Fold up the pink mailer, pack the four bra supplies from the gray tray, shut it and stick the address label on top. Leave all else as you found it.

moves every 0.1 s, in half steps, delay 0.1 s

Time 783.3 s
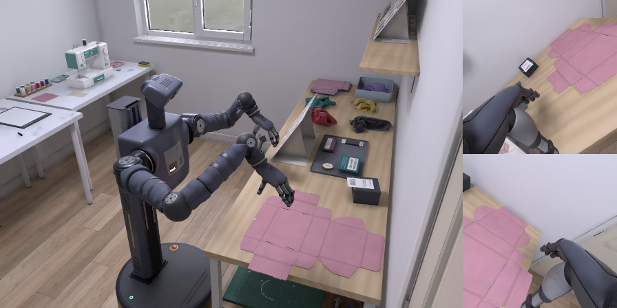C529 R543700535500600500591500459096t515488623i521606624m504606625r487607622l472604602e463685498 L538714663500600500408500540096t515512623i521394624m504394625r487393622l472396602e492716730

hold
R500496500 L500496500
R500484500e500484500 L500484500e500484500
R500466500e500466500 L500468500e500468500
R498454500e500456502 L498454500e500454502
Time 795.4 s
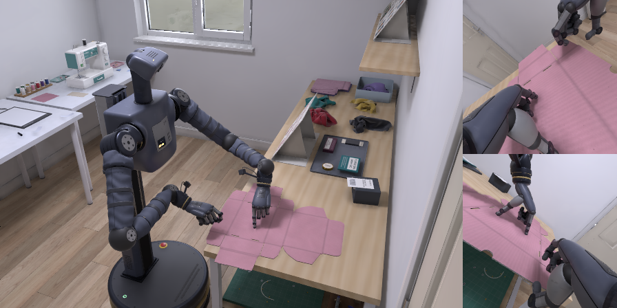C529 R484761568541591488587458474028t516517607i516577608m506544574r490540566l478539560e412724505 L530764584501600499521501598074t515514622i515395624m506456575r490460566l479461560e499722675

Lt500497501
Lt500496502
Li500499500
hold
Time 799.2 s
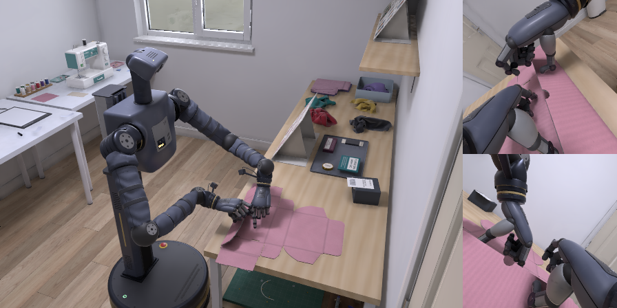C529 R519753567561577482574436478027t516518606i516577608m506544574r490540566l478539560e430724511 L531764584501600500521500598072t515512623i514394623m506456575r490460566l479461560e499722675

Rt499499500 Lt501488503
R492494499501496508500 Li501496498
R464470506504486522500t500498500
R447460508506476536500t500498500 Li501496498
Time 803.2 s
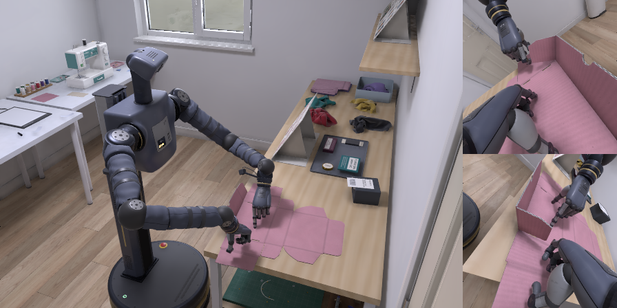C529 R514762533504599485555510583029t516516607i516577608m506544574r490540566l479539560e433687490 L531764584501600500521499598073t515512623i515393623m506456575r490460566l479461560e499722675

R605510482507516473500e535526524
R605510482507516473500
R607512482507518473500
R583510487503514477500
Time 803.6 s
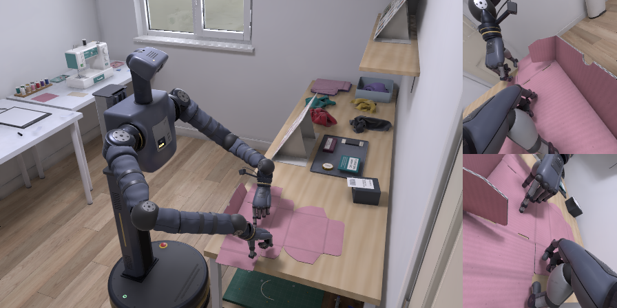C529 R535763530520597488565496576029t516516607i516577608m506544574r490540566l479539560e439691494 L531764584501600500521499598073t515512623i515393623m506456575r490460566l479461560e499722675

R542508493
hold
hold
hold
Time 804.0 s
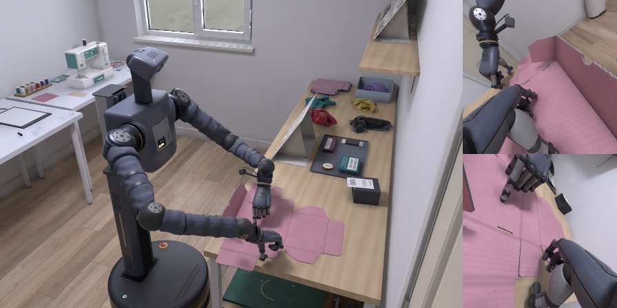C529 R543764528527596488568490573029t516516607i516577608m506544574r490540566l479539560e443695498 L531764584501600500521499598073t515512623i515393623m506456575r490460566l479461560e499722675

hold
hold
R502506500 Li501496498
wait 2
R504504500
hold
R504504500502500500500
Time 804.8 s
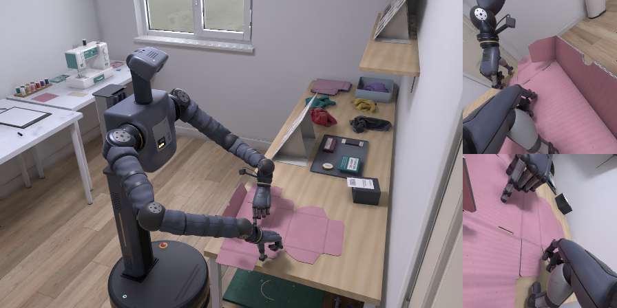C529 R542764529527596488568490573029t516516607i516577608m506544574r490540566l479539560e443695498 L531764584501600500521499598073t515512623i515393623m506456575r490460566l479461560e499722675

hold
hold
R504520498
R506534499
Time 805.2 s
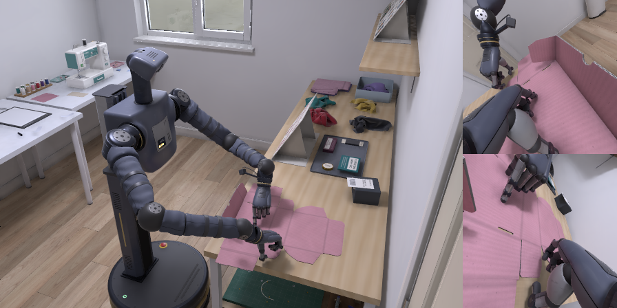C529 R542764529527596489568489573029t516516607i516577608m506544574r490540566l479539560e442696498 L531764584501600500521499598073t515512623i515393623m506456575r490460566l479461560e499722675

R507528509
R508512517
R509512523t501500500 Li501496498
R510510521t502500500e513494507 Li501496498
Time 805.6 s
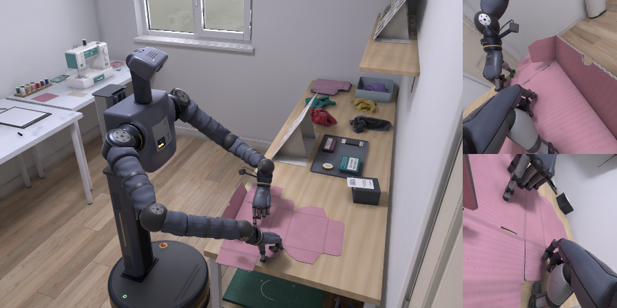C529 R543768531527596488568490573028t515517607i516577608m506544574r490540566l479539560e444698500 L531764584501600500521499598073t515512623i515393623m506456575r490460566l479461560e499722675

R508498517 Li501496498
R508482517
R508468519t504503499
R509458523t504505498
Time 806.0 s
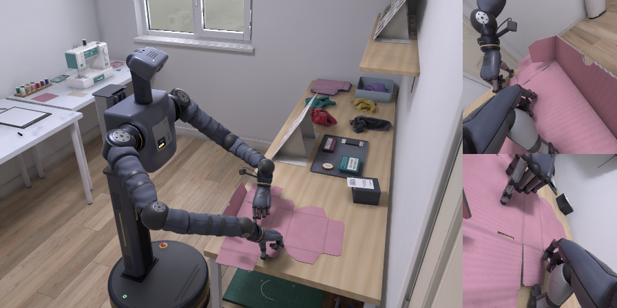C529 R544764532527596488568490573032t513513608i516577608m506544574r490540566l479539560e445694499 L531764584501600500521500598073t515513622i515393623m506456575r490460566l479461560e499722675

R512458531t505505497
R514462537t505506497
R515468543t506506497
R514478539t504504498 Li502495498
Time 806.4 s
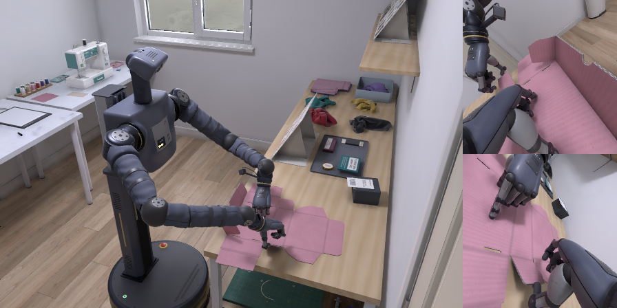C529 R545754538527595488567490573027t516518606i516577608m506544574r490540566l479539560e447690498 L531764584501600500521499598073t515513622i515393623m506456575r490460566l479461560e499722675

R511494527
Rt503501499
Rt502499500
Rt500498500
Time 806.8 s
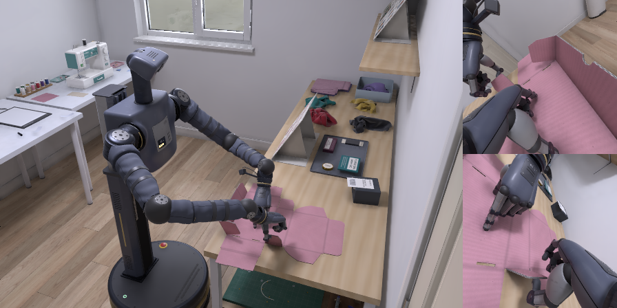C529 R547753542527596489567490573025t519520605i516577608m506544574r490540566l479539560e448689499 L531764584501600501520499598073t515512623i515392623m506456575r490460566l479461560e499721675

R502502498 L498530502
Rt498498500
R504502498t498497500
hold
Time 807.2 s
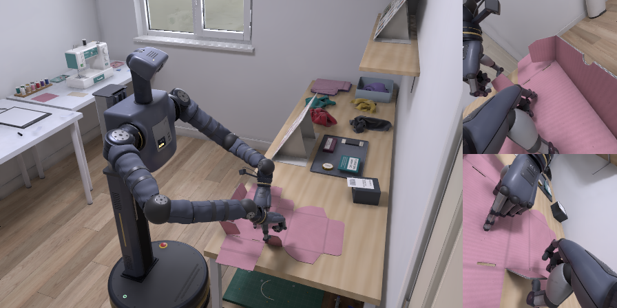C529 R546752541527596489567490573027t518518606i516577608m506544574r490540566l479539560e448689499 L531764584501600501520499598073t515512623i515392623m506456575r490460566l479461560e499721675

Rt498498500 Li501497498
R500506482t499498500
R493510457t499498500 L498530504
R488530443
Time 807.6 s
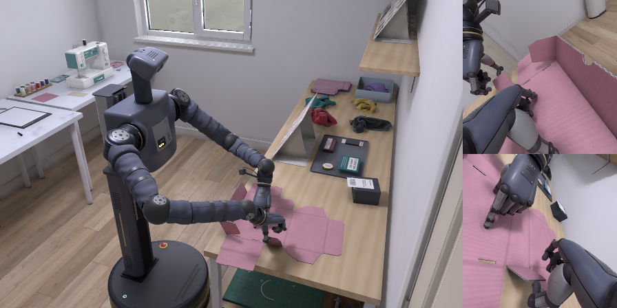C529 R545753537527596488568490573029t516516607i516577608m506544574r490540566l479539560e446689498 L531764584501600500521499598073t515512623i515393623m506456575r490460566l479461560e499721675

R488562447t499500500e481524496
R494576462t500501500
R500568486
R507546509
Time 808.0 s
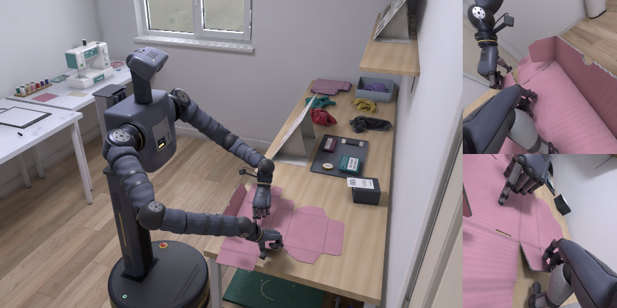C529 R543765529527596489568489573029t516517607i516577608m506544574r490540566l479539560e443694498 L531764584501600500521499598073t515512623i515393623m506456575r490460566l479461560e499722675

R511522527 Lt498495500
R512506533i500501500
R511500529
R514486533 Lt497494501
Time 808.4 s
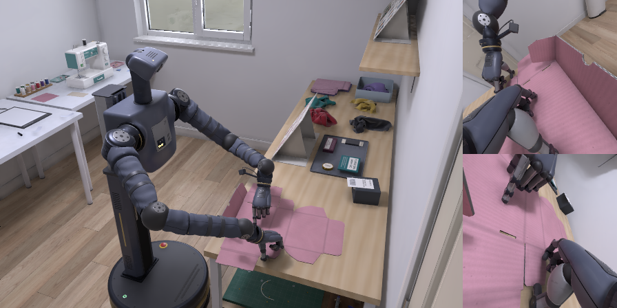C529 R544767532527596488568490573031t513514608i516577607m506544574r490540566l479539560e445697500 L531764584501600501521499598074t515513622i515393623m506456575r490460566l479461560e499722675

R515466541t504504498 Lt498494501
R516454551e518470500
R517456558t507507496e523470505 Li502494497
R517470564504500500500t510507496e523482511 Lt495492502
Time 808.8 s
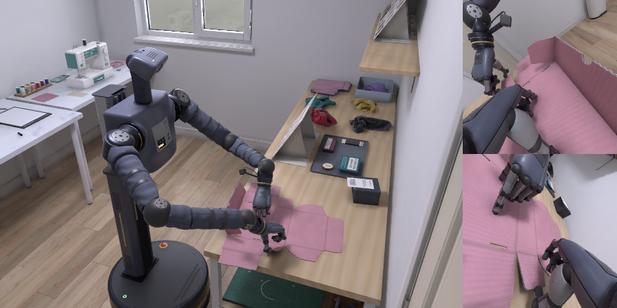C529 R547757539528595488568490573031t509514607i516577607m506544574r490540566l479539560e448691500 L531764585501600500520500598074t518515621i514396624m506456575r490460566l479461560e499722676

R518486568506500497500t511506497
R518508572508498497500t512505497 Lt493492501i503492496
R522530570508498499500t512502498 Li504491496
R524518554508502495500t505500499 Li504491496
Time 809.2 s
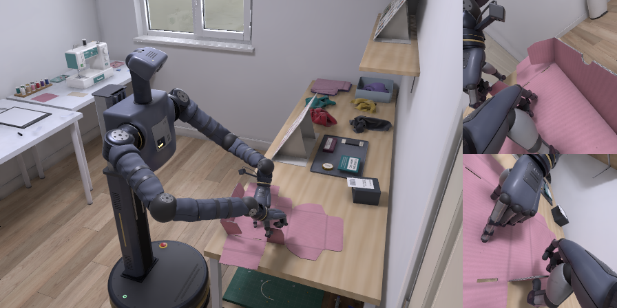C529 R550755553530595491566486574027t519519606i516577607m506545575r490540566l479539560e453691504 L531764585501600500520500598074t518514622i514394623m506456575r490460566l479461560e499722675

R517528548508502495500t503500499 L496530498t492493501i504491496
R514538539506502495500t502498500 Lt491493501
R513546531506500495500t499497500
R507522509t498497500 Li504494497
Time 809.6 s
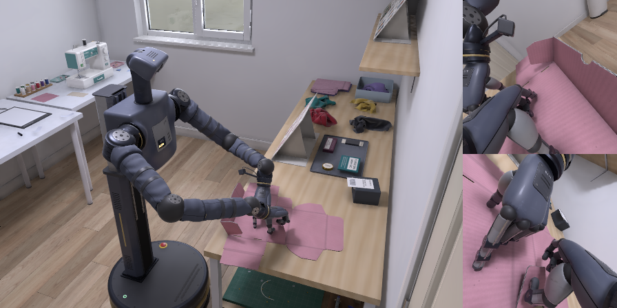C529 R553762562533594495566481572026t523520605i516577607m506544574r490540566l479539560e456697510 L531765585501600501519499598076t517515621i515391622m506456575r490460566l479461560e499722675

R500464482500500500500t496497500e496472480 Lt491492501
R493426455496502502500t498496500
R487422441495500507500t496497501 L498530500i503495497
R477446442495492513500t497499500 L500530502t490492501
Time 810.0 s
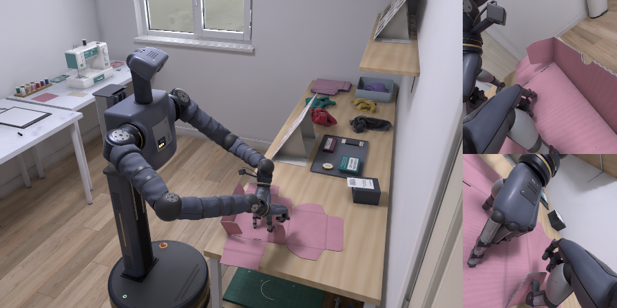C529 R550750555531595493567483572028t519517606i516577607m506544574r490540566l479539560e453689503 L531765585501600500519499598076t516515621i515391622m506456575r490460566l479461560e499722675

R464476452502480516500t497500500 Li503496498
R453498459506474519500 Li503496498
R449506459508470521500 Li503496498
R449506460510470521500 Li503496498
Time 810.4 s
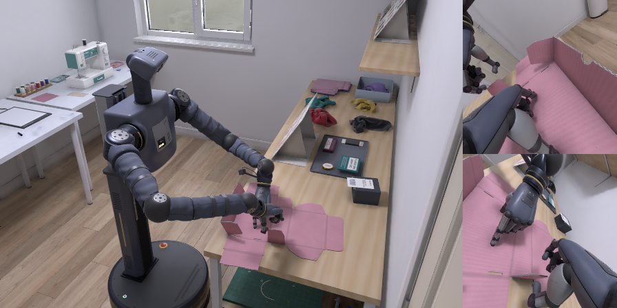C529 R541746547521598499557489581028t516517607i516577607m506544574r490540566l479539560e448687499 L531765584501600500519499598076t516515621i515391622m506456575r490460566l479461560e499722675

R445510456508470521500 Li503496498
R442518448508474519500 Li503497498
R439534441506480515500 Lt491492501
R438548437503486510500e460510480
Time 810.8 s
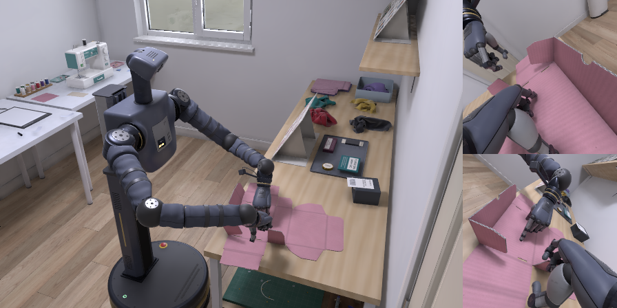C529 R527748537507599508540490591028t516517607i516577607m506544574r490540566l479539560e443690496 L531765584501600500519499598076t516515622i516391622m506456575r490460566l479461560e499722675

R440556436e455512479 Li502497499
R442560436e447514480 Lt492492501
R444562436e452516483 Li502498499
R460548450
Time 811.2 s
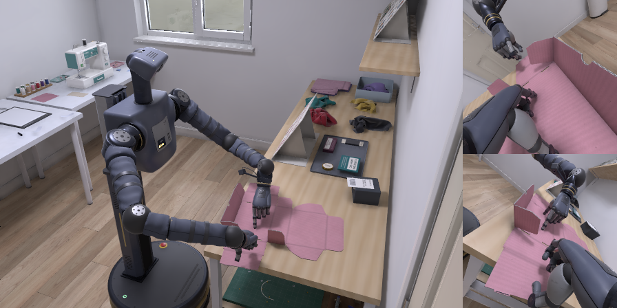C529 R511762521505599509536490593028t516517607i516577607m506544574r490540566l479539560e430693490 L531765585501600501519499598076t516514622i515391622m506456575r490460566l479461560e499722675

R483524476 Li503499500
R499508494500500502500 Lt493492501
Li503499500
Li503501500
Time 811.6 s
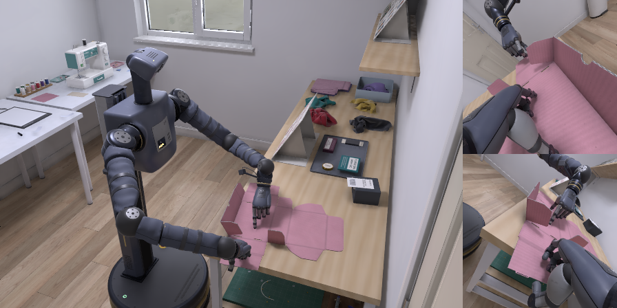C529 R508764519504599509537490592028t516517607i516577607m506544574r490540566l479539560e427694490 L531765585501600501519499598076t516514622i515390622m506456575r490460566l479461560e499722675

L498530502t493493501
Li502503501
Lt494493501
R506506499 Li502504502
R516512500500496500500 Li502505502
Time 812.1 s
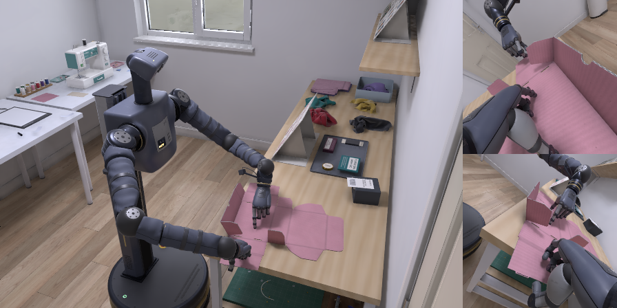C529 R509764519504599509537490592028t516517607i516577607m506544574r490540566l479539560e428694490 L531765584501600501519499598076t516515622i515390622m506456575r490460566l479461560e499722675

R526520499500492500500 Li503506503
R528522499500490500500 Lt495492501
R527522503500490502500 Li503507503
R522514520 Li503507503
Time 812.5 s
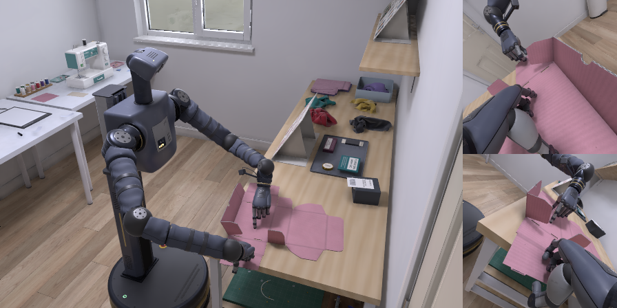C529 R513768519503599510531490595028t516517607i516577607m506544574r490540566l479539560e435697494 L531765584501600500520499598076t516515622i515391622m506456575r490460566l479461560e499722675

R516502530 Li502508503
R509488525
R507476523 Lt495492501i502508503
R509464523t500504498 Li503508503
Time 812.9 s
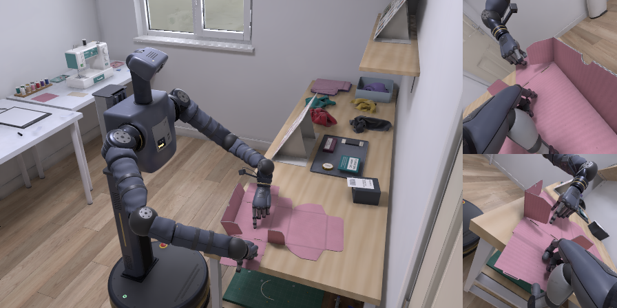C529 R515767521503600509530491595032t516514608i516577607m506544574r490540566l479539560e436697495 L531764584501600500520500598076t516515621i515393623m506456575r490460566l479461560e499722675

R509458527t500506497e501478492
R510458533t500507497e501476492 Lt496492501
R511462539t500507497 L499530506i502508503
R511470543t500506497
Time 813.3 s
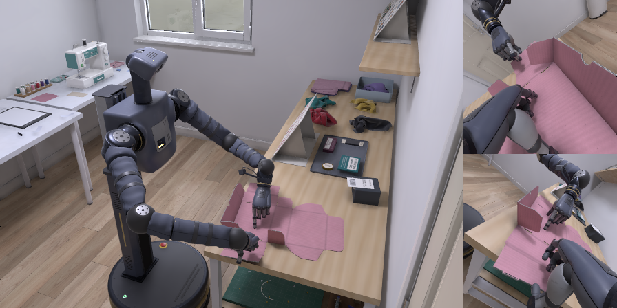C529 R516757525503600509530491595031t516515607i516577607m506544574r490540566l479539560e435691492 L531764584501600500520500598075t515515621i515393623m506456575r490460566l479461560e499722675

R508474533t500506497 L500524504i502509503
R498464500498498502500t500504498 L501502506500498502500
R490452469494498503500 L501476510500492502500
R491464473496498500500t500499500 L503452510500490502500t499496501
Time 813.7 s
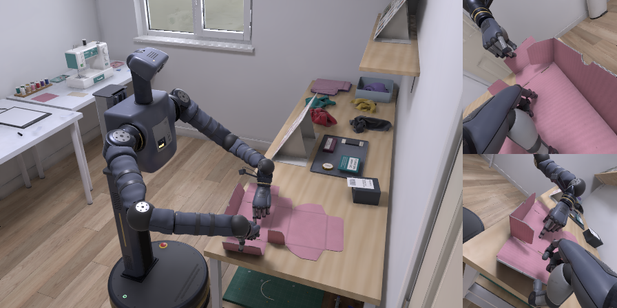C529 R516749527502600507529492595024t516521605i516577607m506544574r490540566l479539560e434687490 L531764585500600500518500598067t513509622i517398625m506456575r490460566l479461560e499722677

R493486493t500497501 L501442506500492500500t502503501i499498499
R498498498t500496502 L500466502t503504501i499494498
L502492500500498500500i498493498
hold
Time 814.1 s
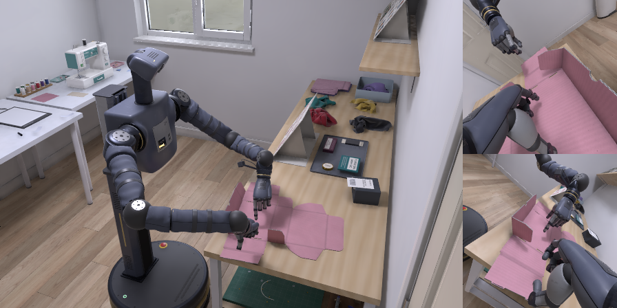C529 R515745525502600506528493596027t516519606i516577607m506544574r490540566l479539560e434687490 L531755586500600500513500599068t514511623i516399625m506456575r490460566l479461560e501720678

Rt500499500 L500500500
R500500504 L500500502
L500500502i500501500
R504500518t499493508i499508511 L497490523504498500500t500492501i500509501
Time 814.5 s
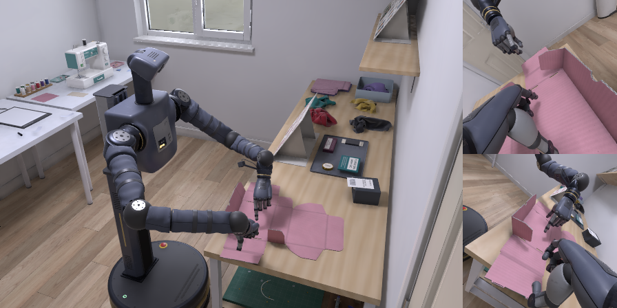C529 R515745525502600506528493596029t516517607i516577607m506544574r490540566l479539560e434687490 L531755586500600500513500599071t515512623i515396624m506456575r490460566l479461560e501720678

R509498543t499488515i499515518 L488470556510496499500t500489501i500512501
R511496561498498500500t500479516i500520515e523494509 L483458576512496499500t500487501i500511500
R512494567t497479509i500519505 L481458583512496499500t500489497i500511492
R513496565498500500500t500484502 L481458583514496500500t500489490i500512485
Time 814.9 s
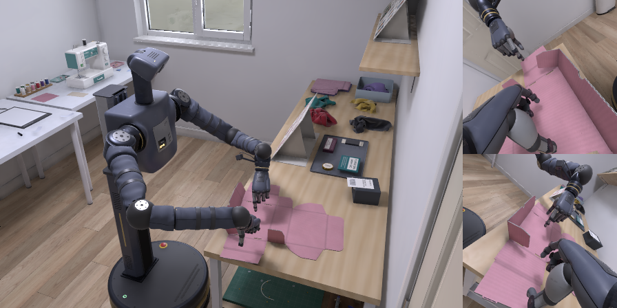C529 R517745533502600506528494596050t516504621i515594625m506544574r490540566l479539560e437686491 L529749596501600506511494599054t515501624i515408625m506456575r490460566l479461560e501717686

R513498563498500500500t500492499 L483458578514494500500t501487483i501511483
R513496563498500500500 L481460579514494500500i500502492
R513496563i500501500 L475462579514496500500i500502496
R513496565498498500500e537494522 L460476575510498501500t499499500i500501500m500500499
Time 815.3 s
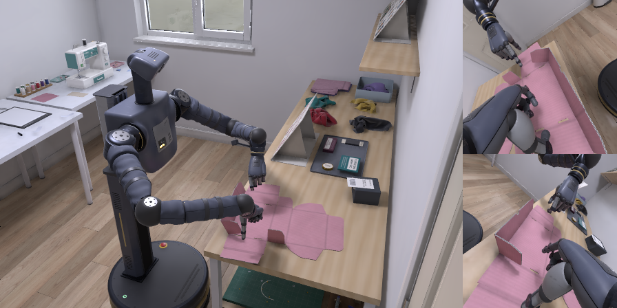C529 R520744549501600504528496596071t515488623i515605624m506544574r490540566l479539560e444687496 L524739617501599517506483598031t516485608i516421609m506456575r490460566l479461560e499710703

R513496563 L441498565506498501500t499494500i501507497m500500497r500500498l500500498
R513496563498500500500 L430512556t500497500i500502500m500500499r500500499l500500499
R511498563498500500500 L423520551502500500500t501492497i501506498m500500498r500500498l500500498
R513498563498498500500 L423524547t501502498i500497500m500500502r500500501l500500501
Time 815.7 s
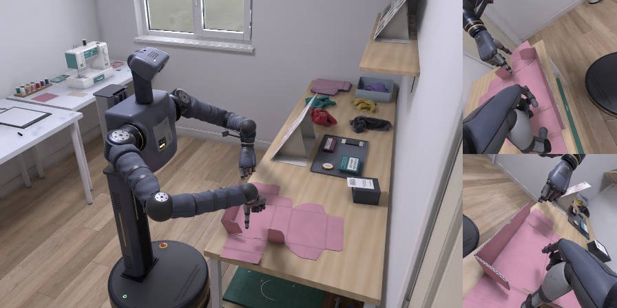C529 R523743561500600503527497596071t515488623i515605624m506544574r490540566l479539560e450686500 L513738629501598521505479598025t515481608i516426607m506456573r490460565l479461559e493708715

R513500563 L423528545t500503499
R513512561498500500500e534500532 L438546539
R513524557e532504535 L461568531
R509538543 L482584520
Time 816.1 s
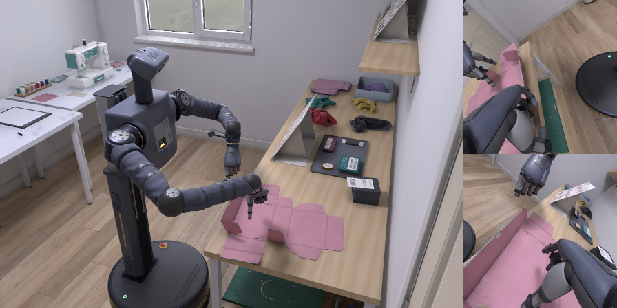C529 R526744575500600501526499597071t515488623i515605624m506544574r490540566l479539560e458686507 L497745639502598521505479598028t516482607i516423607m506456575r490460566l478461560e482704728

R505554524 L495592513
R503564508500500500500 L501570508
R500564502 L500530502
R498556500 L500504500
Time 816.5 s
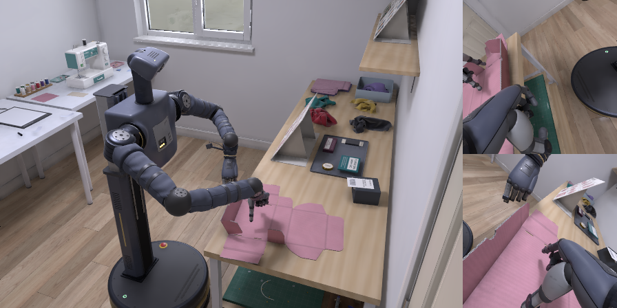C529 R527755581499600501526499597071t515488623i515605624m506544574r490540566l479539560e461692512 L495763643501598521505479598028t516483607i516423607m506456575r490460566l478461560e476706731

R498542500
R500534500e501512508
R500532500
R500532496
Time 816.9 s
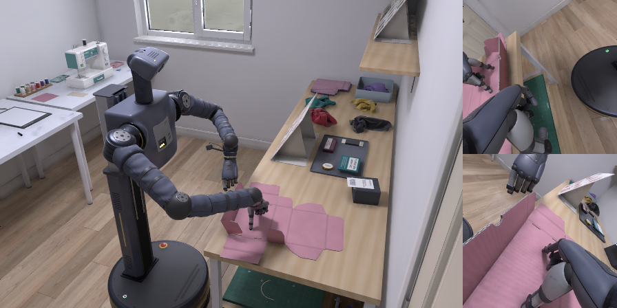C529 R527764582500600501526499597073t515486623i515604624m506544574r490540566l479539560e461697515 L495763643501598521505479598028t516483607i516423607m506456575r490460566l478461560e475706731

R498532496
Rt499503501i500502499
Rt499504501i500503499
Rt499505502
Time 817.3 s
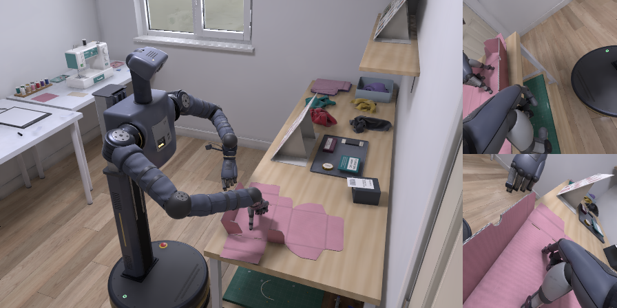C529 R527764582501600501526499597074t516485622i515604624m506544574r490540566l479539560e461697515 L495763643502598521505479598028t516483607i516423607m506456575r490460566l478461560e475706732

R497532494
Rt499506502i500504499
Rt499506502 L508502497
Rt499506502 L510502497
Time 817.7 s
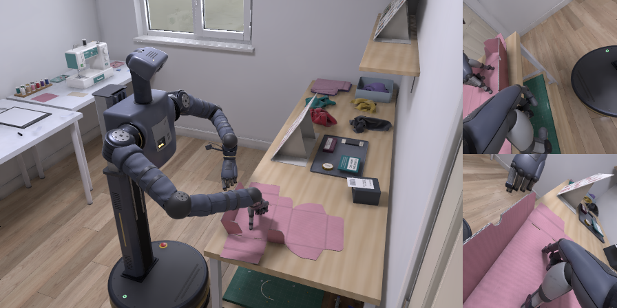C529 R527764582501600501526499596074t515486622i515605624m506544574r490540566l479539560e461697515 L495763643502598521505479598028t516483607i516423607m506456575r490460566l478461560e475706732

Rt499507502
hold
Ri500504498
Rt499508502 L508502499
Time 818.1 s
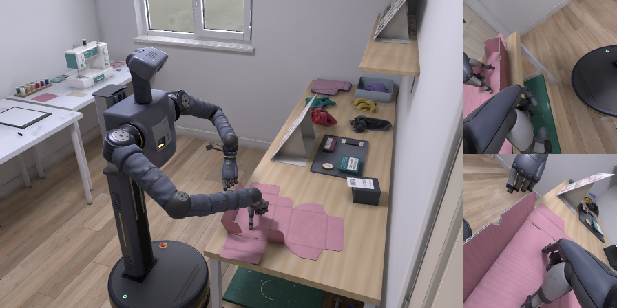C529 R527764582501600501526499596074t515486622i515605624m506544574r490540566l479539560e461697515 L495763643502598521505479598028t516483607i516423607m506456575r490460566l478461560e476707731

L534502502
L567502504
Rt499509503 L582502495
Ri500505498 L583502483
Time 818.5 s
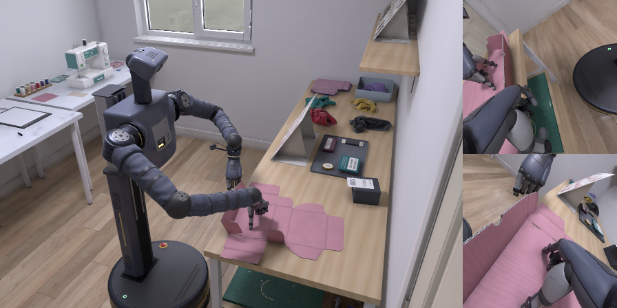C529 R527764582501600500526499596074t515486622i515605624m506544574r490540566l479539560e461697515 L502763643502598521505479598028t516483607i516423607m506456575r490460566l478461560e477707730

Rt498510503 L577502469
L572502460l501500500
Rt498510503 L565502450
L554502442
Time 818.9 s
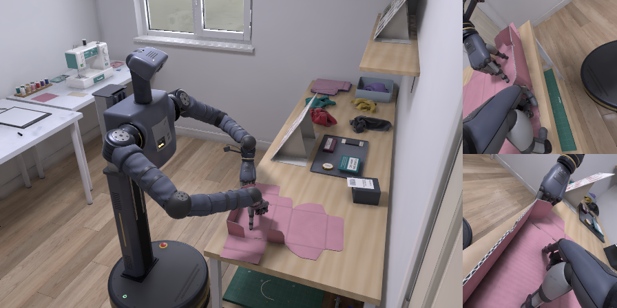C529 R527764582501600500526499596073t515487623i515605624m506544574r490540566l479539560e461697515 L518763637501598521505479598028t516483607i517423607m506456575r490460566l479461560e485712720

L524502431
Rt498510503 L492502428i499498500
Rt498511503 L461502440
L449502458
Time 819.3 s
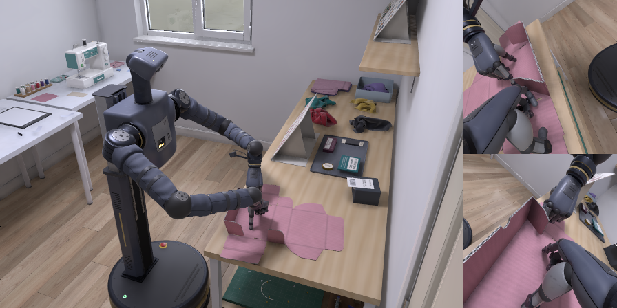C529 R527764582501600500526500596073t515487623i515606624m506544574r490540566l479539560e461696515 L522763622501598521505479598028t516483607i516423607m506456575r490460566l479461560e492718705

L491502489
L548498519
L564496547
L546494567
